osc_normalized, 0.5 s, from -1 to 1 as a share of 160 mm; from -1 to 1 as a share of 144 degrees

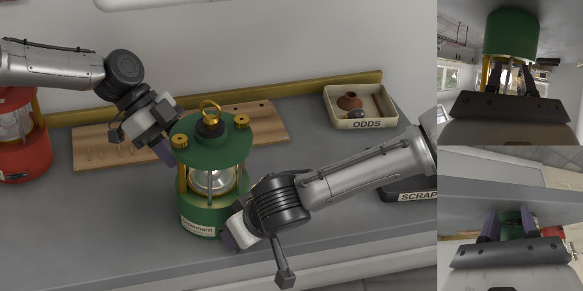R 78 -33 18, 46 21 -86, -41 91 0, 40. L 210 48 107, -53 -52 -67, 70 -72 0, 30. Base. Camera -558 140 786, 74 -16 -65, -21 -98 0

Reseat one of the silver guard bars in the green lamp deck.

[-0.266, -0.309, 0.483, 0.000, 0.000, 0.000, -0.27, 0.006, -0.008, 0.000, 0.000, 0.000, -0.005, 0.90, 0.000, 0.000, 0.000]
